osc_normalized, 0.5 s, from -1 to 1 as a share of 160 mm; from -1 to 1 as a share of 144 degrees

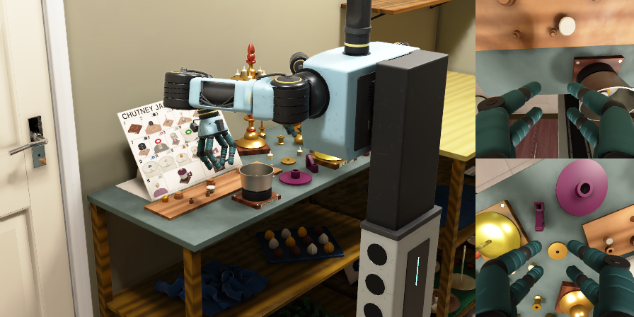R 452 -280 130, 0 0 -100, 38 92 0, 30, tips 18 -23 131, 19 23 131, -19 23 131, -19 -23 132. L 439 95 131, -33 4 -94, -6 -100 -2, 31, tips 19 23 131, 19 -24 131, -19 -24 131, -19 24 131. Base. Camera -919 1446 887, 64 -67 -36, -73 -69 -1

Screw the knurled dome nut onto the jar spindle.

[0.000, 0.002, 0.001, 0.000, 0.000, 0.000, 0.46, 0.000, 0.000, 0.000, 0.000, 0.000, 0.000, 0.000, 0.000, 0.000, 0.000, 0.000, 0.000, 0.246, 0.208, 0.006, -0.013, 0.022, 0.226, 0.49, 0.000, 0.000, 0.000, 0.000, -0.007, 0.004, 0.000, 0.000, 0.000, 0.000, 0.000, 0.000, 0.000, 0.000, 0.000]
